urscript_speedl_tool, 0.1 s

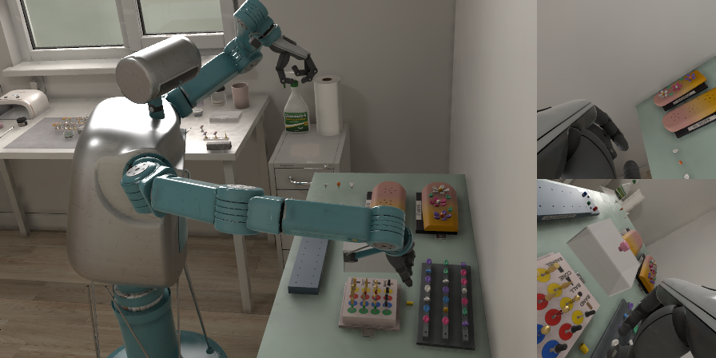R 221 801 1083, 27 96 -1, 23 -6 97, 7, tips 15 31 125, 15 62 126, 6 43 75. L 29 543 1617, 0 100 0, -100 0 -9, 7, tips 18 -31 106, 18 -63 108, 7 -43 74. Base. Camera 879, -4 45 89, 100 9 0

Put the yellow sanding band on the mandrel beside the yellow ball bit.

speedl(in_tool([0.000, 0.000, 0.000, 0.00, 0.00, 0.00]), a=5) # right
rq_move(235) # right
set_thumb([0.000, 0.000, 0.000]) # right
set_index([0.000, 0.000, 0.000]) # right
set_middle([0.000, 0.000, 0.000]) # right
speedl(in_tool([0.000, 0.000, 0.000, 0.00, 0.00, 0.00]), a=5) # left
rq_move(235) # left
set_thumb([0.000, 0.000, 0.000]) # left
set_index([0.000, 0.000, 0.000]) # left
set_middle([0.000, 0.000, 0.000]) # left
set_base([0.000, 0.000, 0.00])
